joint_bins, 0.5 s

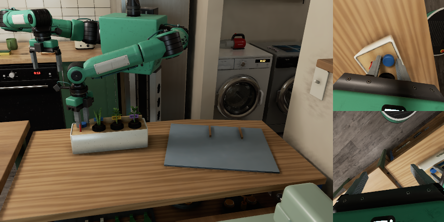R joints 108 50 -92 111 -75 97 -118, 525 -227 270, 0 0 -100, 0 100 0, 110. L joints 98 11 -109 75 -78 76 -36, 659 2 99, 0 1 -100, -99 13 0, 37. Torso joints 647. Base. Camera 1609 607 643, -88 -24 -41, -27 96 2

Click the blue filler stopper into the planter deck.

128 128 128 128 128 128 128 255 137 129 134 129 134 138 127 84 128 128 128 128
